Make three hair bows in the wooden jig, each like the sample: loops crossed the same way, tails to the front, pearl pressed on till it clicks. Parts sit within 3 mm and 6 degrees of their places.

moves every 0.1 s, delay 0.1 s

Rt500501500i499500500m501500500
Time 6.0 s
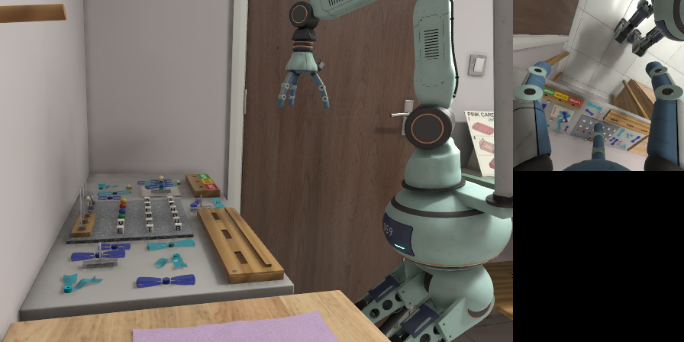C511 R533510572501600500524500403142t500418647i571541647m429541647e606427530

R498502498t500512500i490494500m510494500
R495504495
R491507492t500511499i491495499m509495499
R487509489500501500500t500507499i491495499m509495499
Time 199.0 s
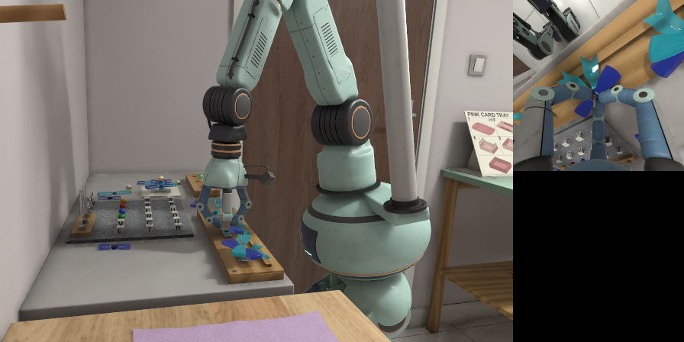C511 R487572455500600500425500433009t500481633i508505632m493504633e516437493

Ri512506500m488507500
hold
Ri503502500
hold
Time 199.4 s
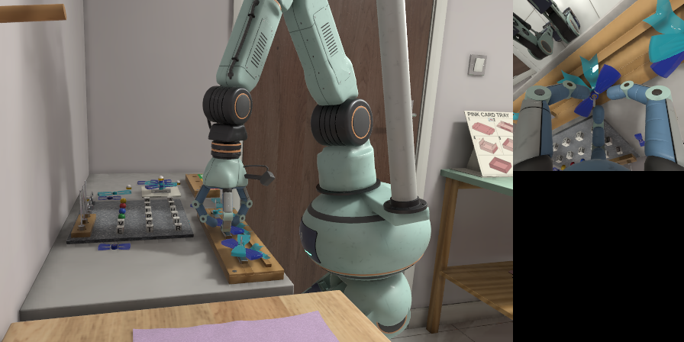C511 R487572455500600500425500433029t500477633i520511632m481511632e516437493

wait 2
R500495500
R500488500t500495500i505502500m495503500
R500482500t500489504i515508510m485508510
R498480499t500485509i515508511m485508511
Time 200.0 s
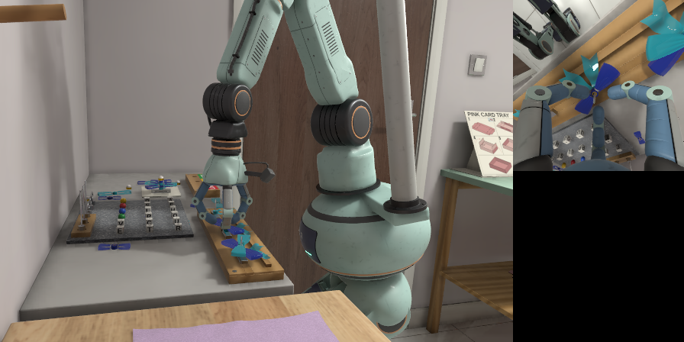C511 R486570455500600500426500433032t500476633i520512632m479512632e518436495

R490483496500497500500t500487509
R479489492500492500500
R464494486500484500500
R454497482500477500500
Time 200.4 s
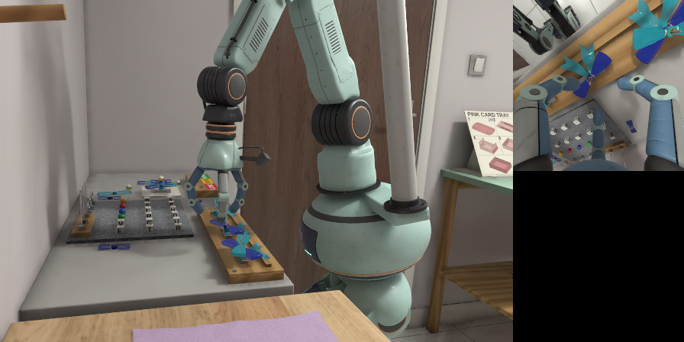C511 R482563454500600500429500429064t500460642i535520643m465520643e520434497

R446499479500470500500
R444500478500466500500t500499500
R447500480500466501500
R454501482500470501500
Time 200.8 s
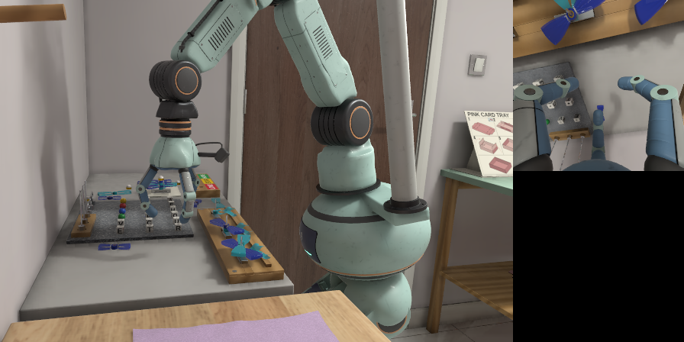C511 R460562444501600500465500406065t500459643i535520643m464520643e508443489

R460502485500475501500
R467505487500480501500
R474510490500485501500
R480515493500489501500
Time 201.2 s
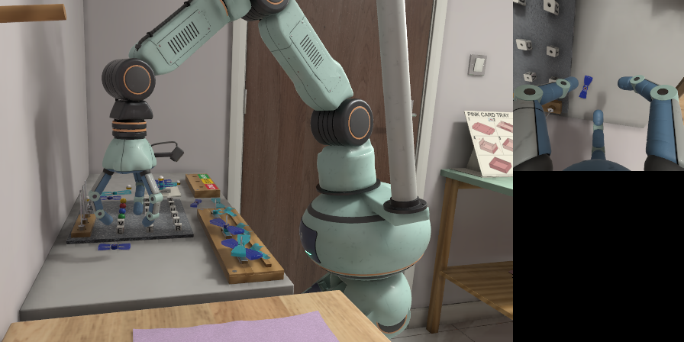C511 R443563437501600500502500400066t500459643i535520643m464520643e498452483

R486518495500491501500
R492519497499493501500
R497515498
R499510499
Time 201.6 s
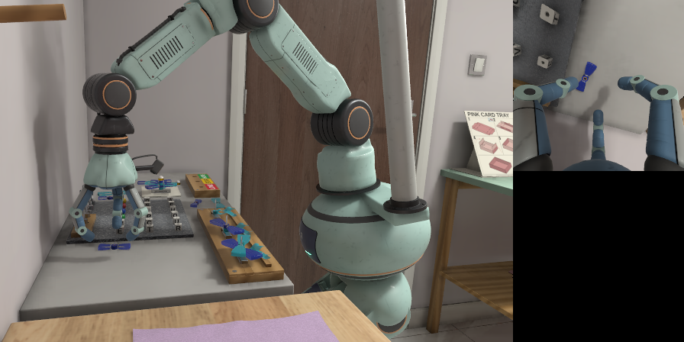C511 R436570434500600500517500401066t500459643i535520643m464520643e493459479

hold
hold
hold
hold
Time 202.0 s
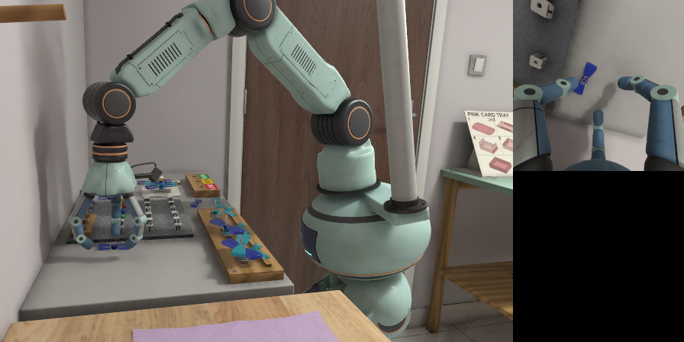C511 R436573434500600500517500401066t500459643i535520643m464520643e492460479

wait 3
R500505502
R500509503
R500510501
R500509498
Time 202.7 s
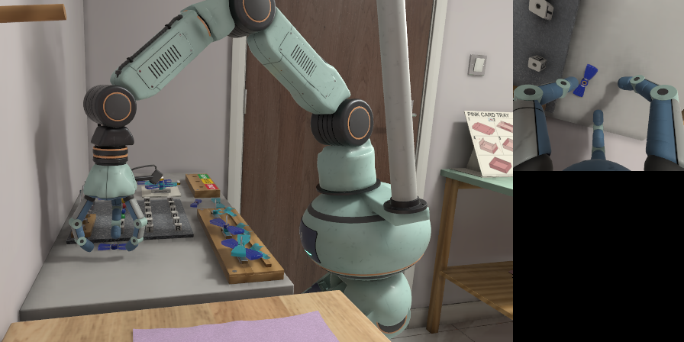C511 R436575435500600500517500401066t500459643i535520643m464520643e492461479

R501505493
R502502488
R502500489
R501500493
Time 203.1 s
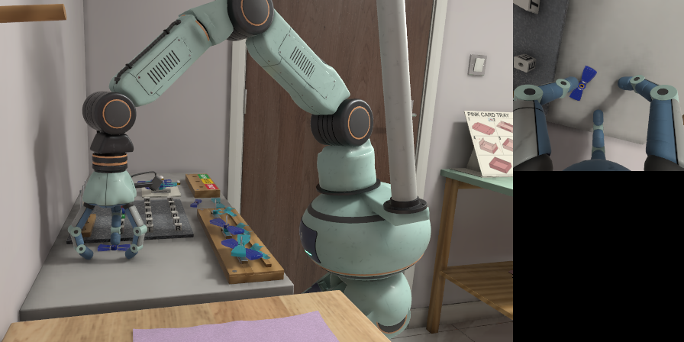C511 R437577432500600500517500401066t500459643i535520643m464520643e491463477

R500500497
hold
R500500499
hold
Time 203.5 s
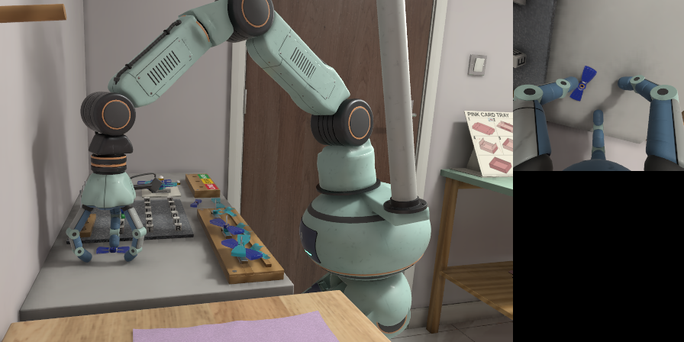C511 R437577430500600500517500401066t500459643i535520643m464520643e491464476

hold
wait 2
R500496501501503500500
R500493501501508500500t500503497i495498493m505498493
R500493502500521500500t500509493i490495489m510495489
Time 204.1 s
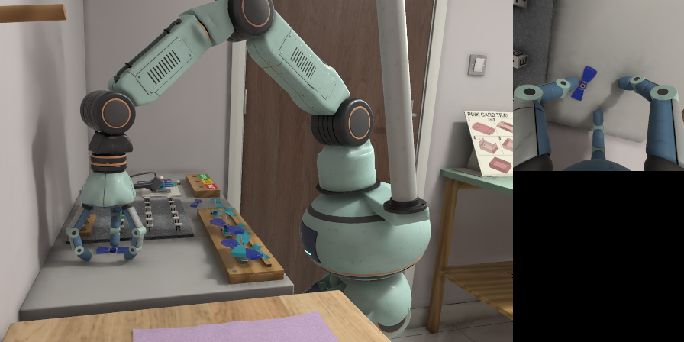C511 R437576430500600500514501401066t500459643i535520643m465520643e491463476

R499495503499534500500t500513490i491495491m510495491
R499497504499540500500i491495495m509495495
R499498504500541499500i498499499m502499499
R499498504500541499500i496497499m504497499
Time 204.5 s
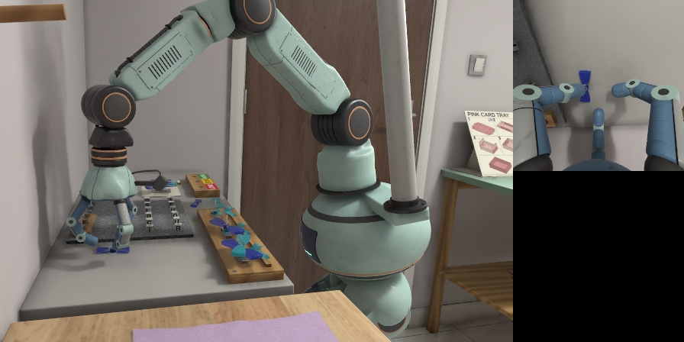C511 R437574431500600500465500406040t500472633i524514633m476514633e492462477

R499499504500541500500t500502499
R500499504500540500500t500496502i495497498m505497498
R500499504500541500500t500507496i486492492m514492492
R499500504500541500500t500505498i496498498m505498498
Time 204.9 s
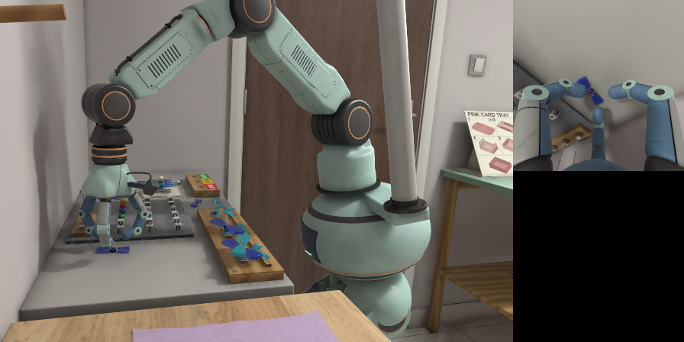C511 R436574433500600500418500443034t500472634i520511632m480512632e492461478

R499500503500541500500t500512495i491495495m509495495
R499500503500541500500t500499502i507504504m493504504
R500500503500541500500i507504504
R500500504500540500500
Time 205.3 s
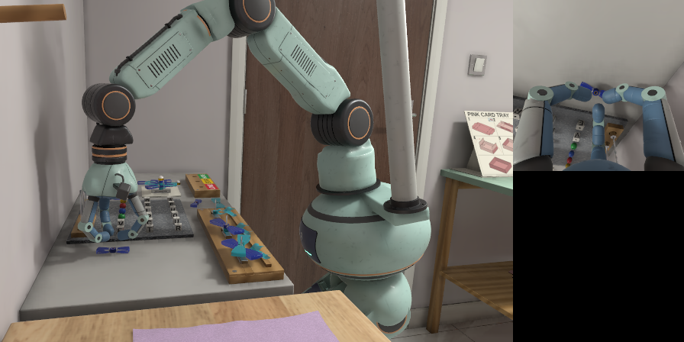C511 R436574434500600500400500502021t500479631i515509629m485509630e492461478

R499500504499541500500
R499501504499541500500
R500502504500541500500
R500502504500541500500
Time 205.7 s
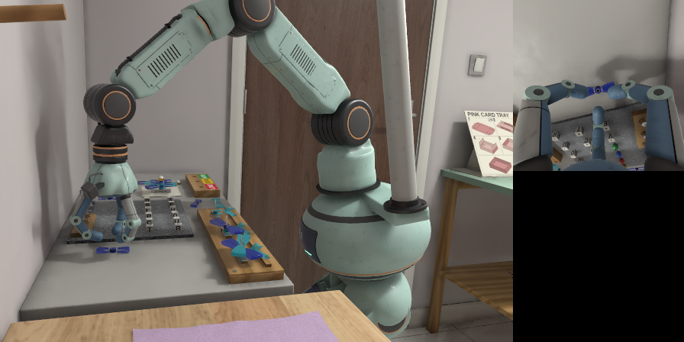C511 R436574436500600500419500559032t500476633i520512632m480512632e492460479

R499502504500541500500
R499503504500541500500
R499505503500538500500
R500506502500524500500
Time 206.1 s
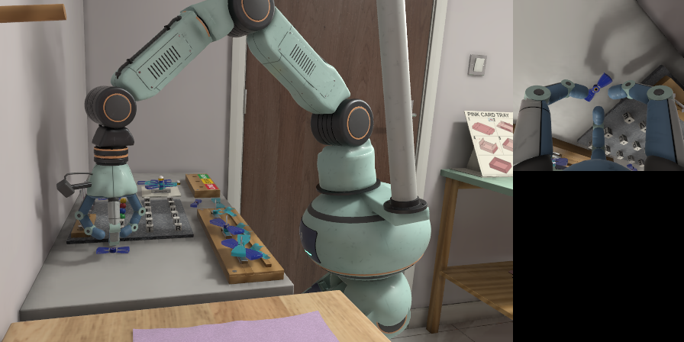C511 R435575438500600500468500595032t500476633i521512632m480512632e491460480

R500506501500509500500
R500503501500502500500
R500501500
hold
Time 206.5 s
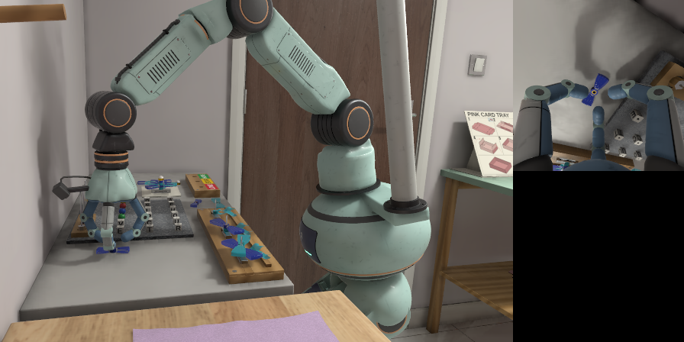C511 R435577438500600500482500598032t500476633i521512632m480512632e491461480

hold
R500500500
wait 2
R501505501
R502509502
R502509501
R501508500
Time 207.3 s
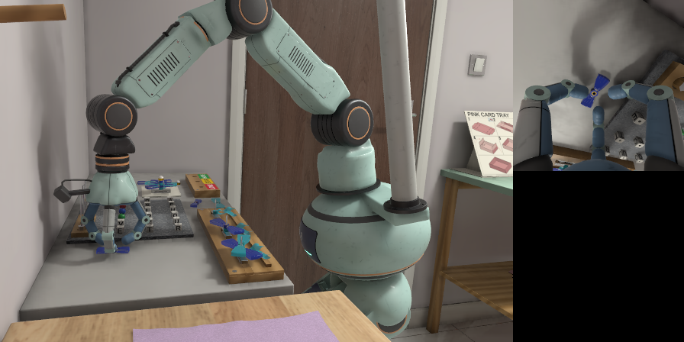C511 R436579439500600500482500598032t500476633i521512632m480512632e490462480

hold
hold
Rt500505500i496498500m504498500
hold
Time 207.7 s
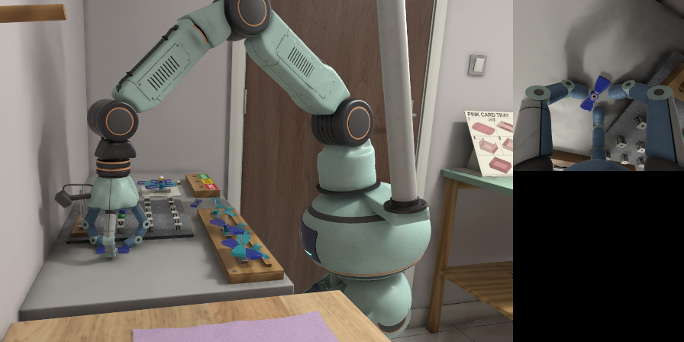C511 R436581439500600500482500598032t500476632i520512632m480512632e490463479

Rt500505500i496498500
Rt500503500i496498500m504498500
Rt500503500i496498500
Rt500503500i496497500m504498500
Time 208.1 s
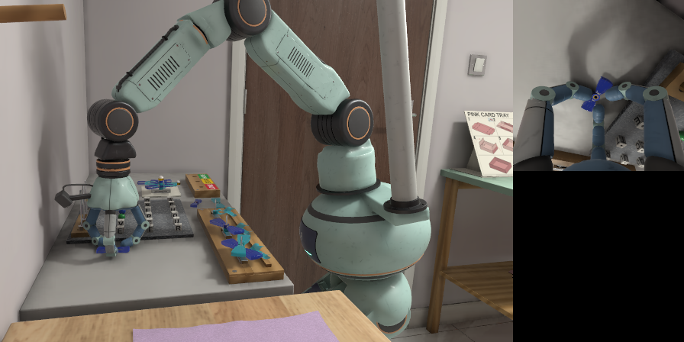C511 R436581439500600500482500598021t500481632i516510632m484509632e490463479

Rt500498500i496497500m504498500
Ri496497500m504497500
Ri496497500m504497500
Ri496497500m504497500
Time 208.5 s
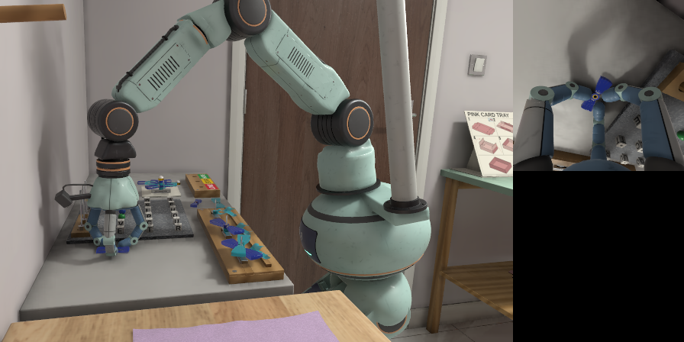C511 R436581439500600500482500598016t500480632i512507632m488507632e490463479

Ri496498500m504497500
Ri496498500m504498500
Ri496498500m504498500
Ri496497500m504498500
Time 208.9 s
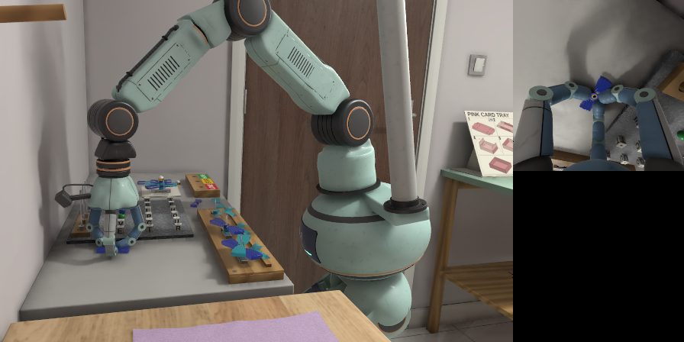C511 R436581439500600500482500598010t500480632i507505632m492505632e490463479

Rm504497500
R500502500t500502500i499499499m501499499
hold
Rt500503499
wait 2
R500500500
R500498500
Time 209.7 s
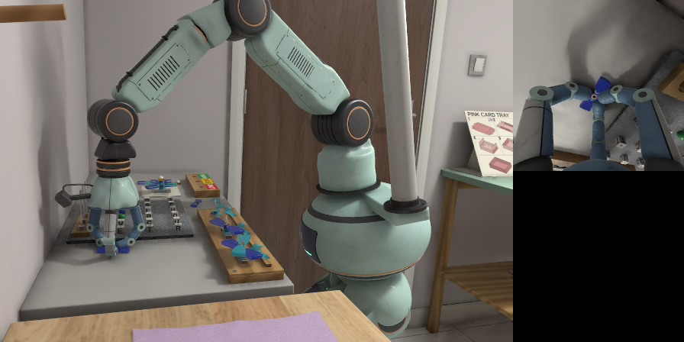C511 R436581439500600500482500598008t500480632i507504632m493504632e490463479

R500495500500499500500
R501489500500498500500
R502480499500493500500
R503471499500487500500
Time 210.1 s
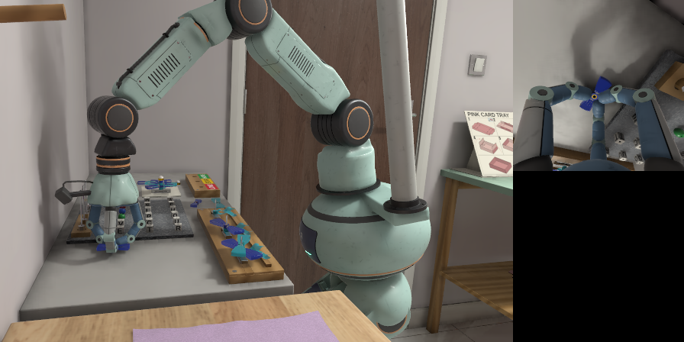C511 R436578439500600500480500598008t500481632i507504633m493504632e491461480

R507469498500484500500
R511471497500482500500
R515477497500481500500
R518483496500481500500
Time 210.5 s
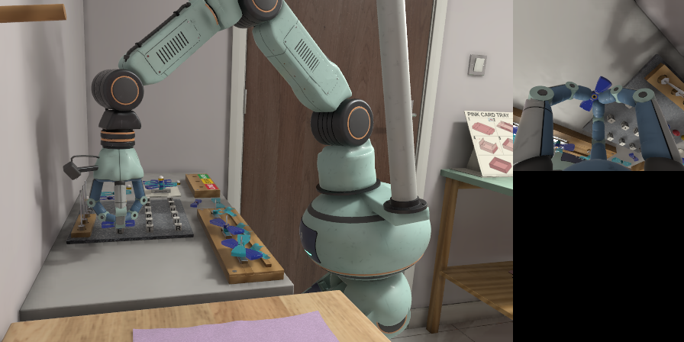C511 R439566438500600500459500591008t500481632i507504633m493504632e496454483

R523489494501480499500
R529494493501476499500
R536498491500469500500
R543499489500463500500
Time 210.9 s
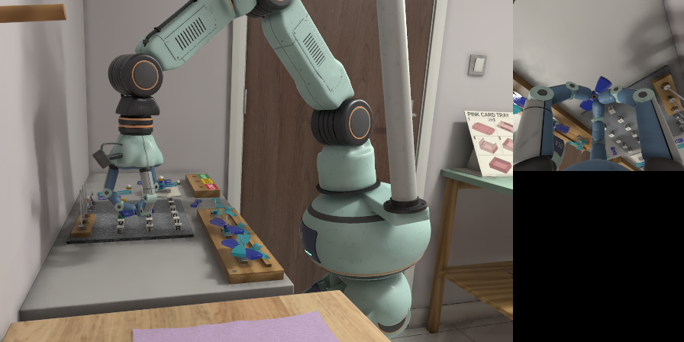C511 R449560436500600500432500573008t500481632i507504633m493504632e502448484

R547500488500460499500
R548500488500459499500
R549500488500460500500
R550500488500462500500
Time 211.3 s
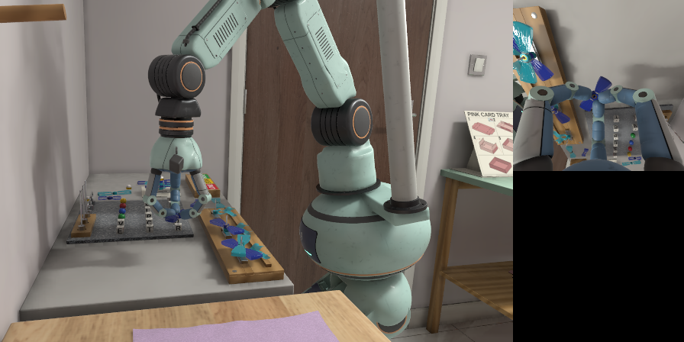C511 R469560432500600500403500524008t500481632i507504633m493504632e511443484

R546501489500468499500
R539502490500475499500
R531505492500483499500
R523507494500489499500
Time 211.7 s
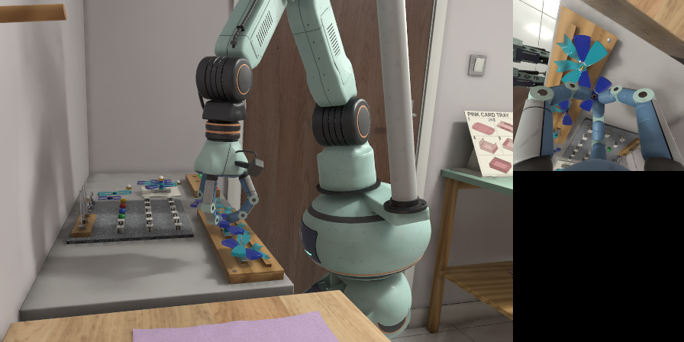C511 R489561428499600500403499475008t500481632i507504633m493504632e519439484

R513507497
R505507499
R501505500500500500500
hold
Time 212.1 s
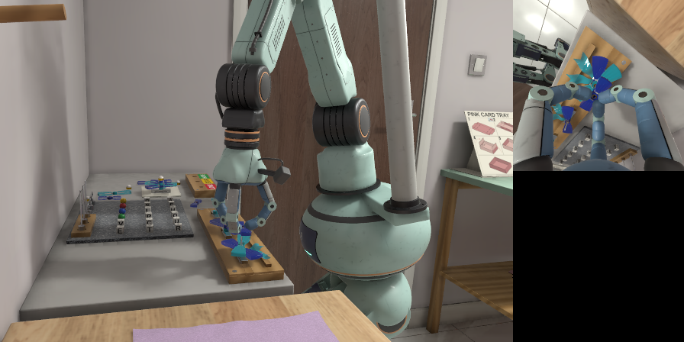C511 R495564426500600500406500465008t500481632i507504633m493504632e520439482

hold
hold
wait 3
R500502499
R500504499
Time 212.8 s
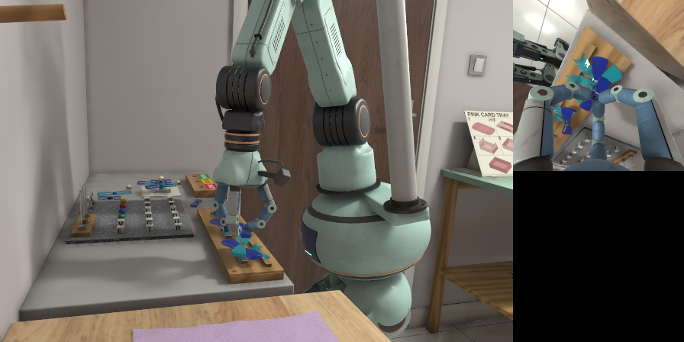C511 R495564426500600500406500465008t500481632i507504633m493504632e520439482

R500506499
R500506500
R500506501
R500506501
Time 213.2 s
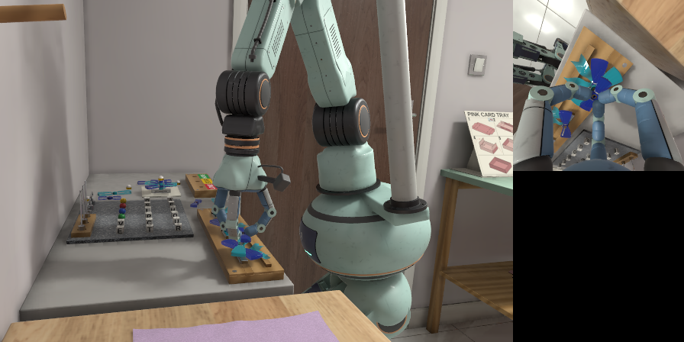C511 R495566426500600500406500465008t500481632i507504633m493504632e519440481

R500505500
R500504499
hold
R500501500
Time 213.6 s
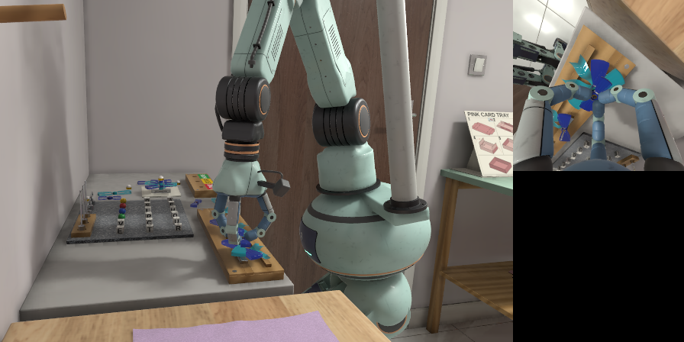C511 R495568426500600500406500465008t500481632i507504633m493504632e518441480

hold
hold
Rt500501500
Ri499500500m501500500
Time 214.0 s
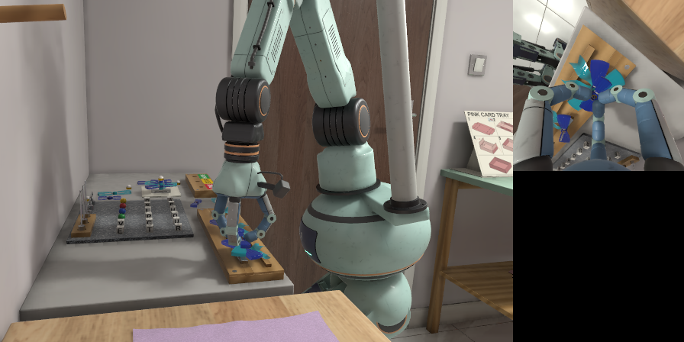C511 R495569426500600500406500465008t500481632i507504633m493504632e518441480

Rt500499500i501501500m499501500
Rt500497500i503502500m497502500
Rt500494500i505502500m495503500
Rt500492500i513507500m488506500
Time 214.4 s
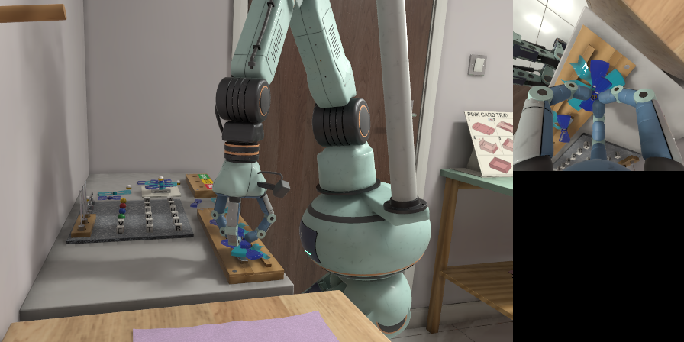C511 R495569426500600500406500465011t500479633i508505633m492505632e518441480

Rt500497500i511506500
Rt500502500i508504500m492504500
hold
hold
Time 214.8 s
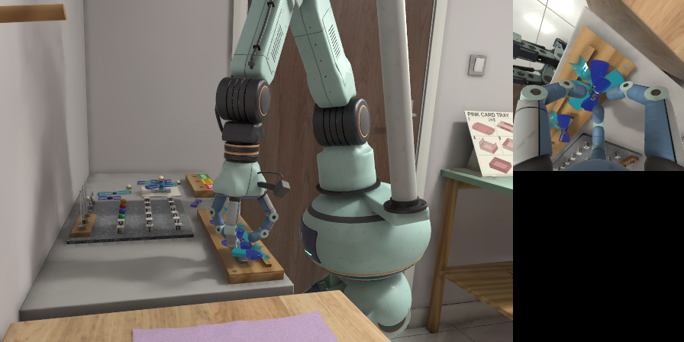C511 R495569426500600500406500465030t500474633i519511633m481511632e518441480

hold
hold
R500495500
R500489501t500498500i502501500m498501500
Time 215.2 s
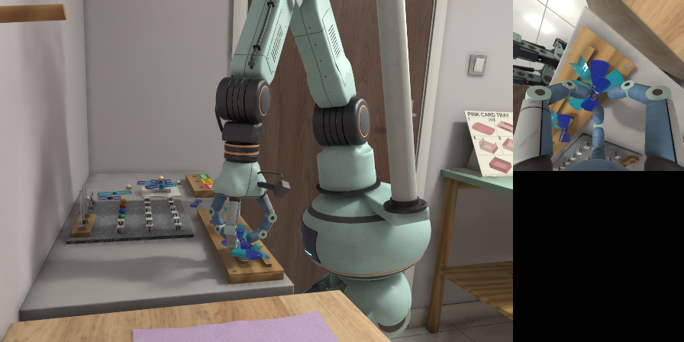C511 R495569426500600500406500465030t500477633i520511633m480511632e518441480

R499486505
R497487510
R494490522
R492494535500501500500
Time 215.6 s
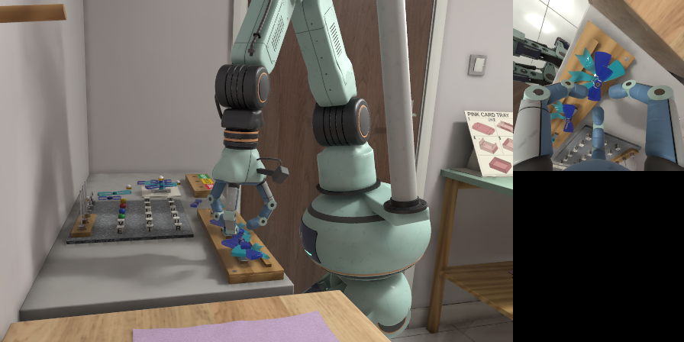C511 R494563429500600500406500465034t500475633i522512633m478512633e520439484

R490497548
R488499556500502500500
R487500560501502500500
R486500562501502500500
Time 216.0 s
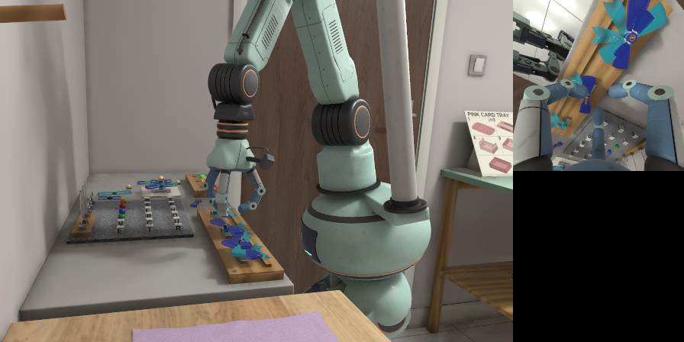C511 R489562450500600499405500467034t500475633i522512633m478512633e522434496

R486500561501502500500
R486501561501502500500
R487501562501502500500
R488500562501502500500
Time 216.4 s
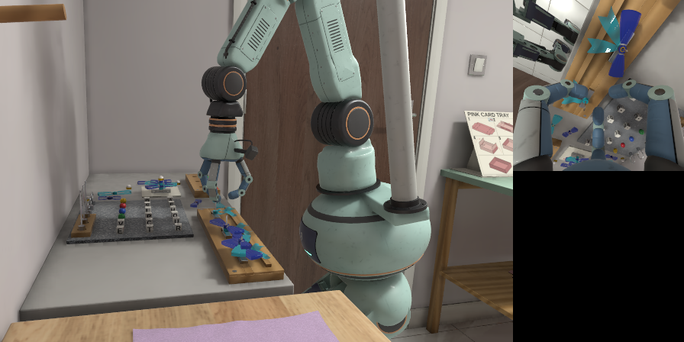C511 R482562477501600499405500470034t500475633i522512633m478512633e526431506

R488499562502502501500
R490500558502502501500
R492500553
R494500548501501500500
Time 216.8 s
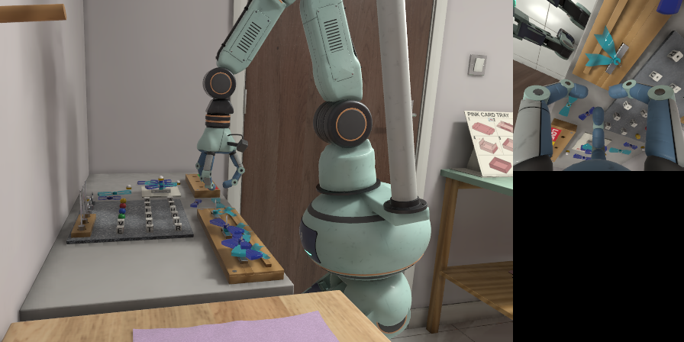C511 R477562502500600499404500473034t500475633i522512633m478512633e529429512

R497501540
R499504534502501500500
R499508528
R499512523501501500500
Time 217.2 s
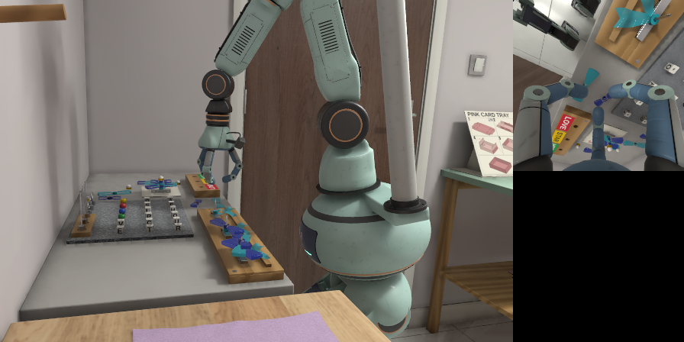C511 R476563518500600500403500474034t500475633i522512633m478512633e527430514

R500518518
R500522513
R500523508
R500521505
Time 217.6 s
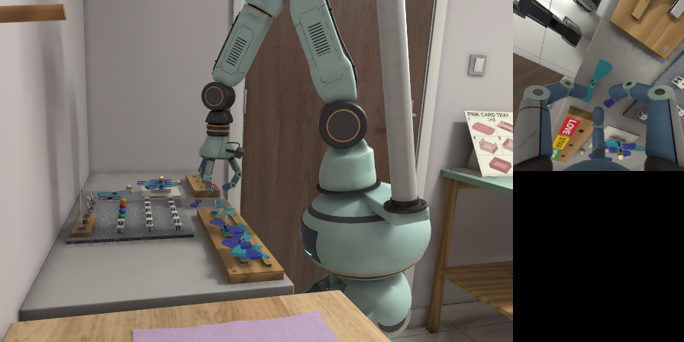C511 R475571525500600500403500475034t500475633i522512633m478512633e520432516

R500515502
R500509500
R500504499
R500502500500501500500
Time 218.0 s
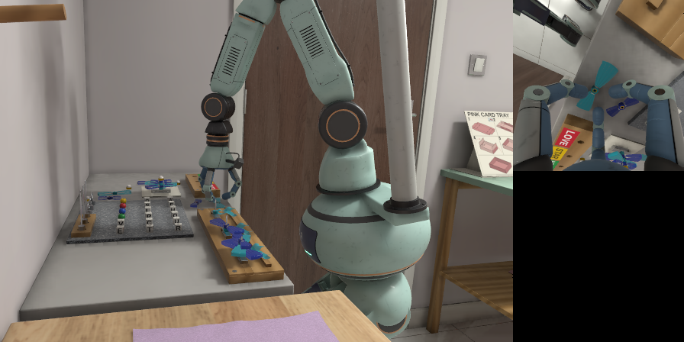C511 R475577526500600500403500475034t500475633i522512633m478512633e513435517

hold
R500500500500500500500
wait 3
R499504500
R499508501500499500500
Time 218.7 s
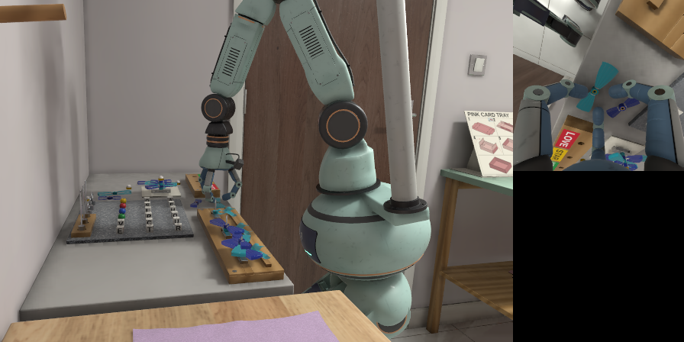C511 R475577526500600500403500475034t500475633i522512633m478512633e512436517

R499509501
R500507500
R501504500
hold
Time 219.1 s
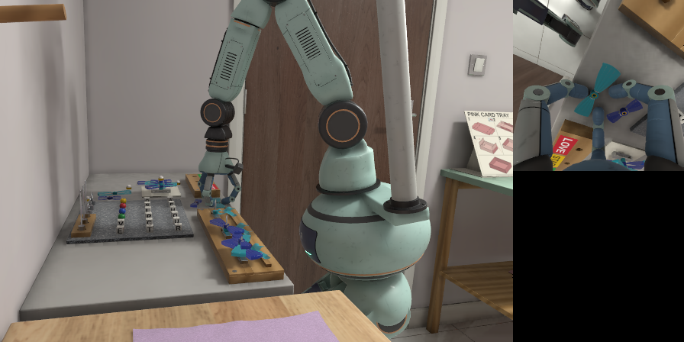C511 R475580526500600500403500474034t500475633i522512633m478512633e509438518

R500501500
Rt500506500i496498500m504498500
hold
Ri496498500m504498500
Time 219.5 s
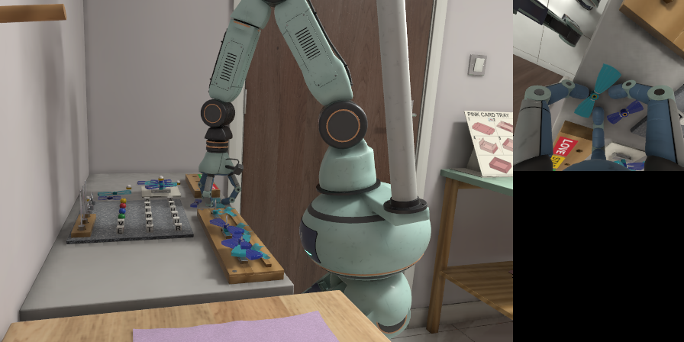C511 R475580526500600500403500474030t500478632i520512632m480512632e508438518

Rt500503500i496498500m504498500
Rt500503500i496498500m504498500
Ri496498500m504498500
Rt500498500i496497500m504497500
